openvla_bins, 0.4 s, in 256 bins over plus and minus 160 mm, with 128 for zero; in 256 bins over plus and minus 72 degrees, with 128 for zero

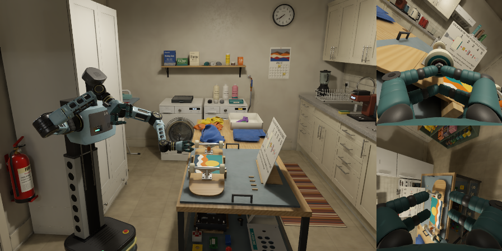R -302 -22 1401, 71 68 -20, -67 73 15, 30, tips 19 -23 109, 19 23 109, -19 23 109, -19 -23 109. L 48 145 1913, 100 1 -9, -8 -35 -93, 3, tips 19 9 109, 19 -10 109, -19 -6 107, -19 5 108. Base. Camera 738, -1 -96 -26

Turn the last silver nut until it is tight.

128 128 128 128 128 128 69 128 128 128 128 128 128 128 128 128 128 128 128 128 128 128 128 128 128 0 128 130 129 128 125 130 128 125 130 128 130 129 128 128 128
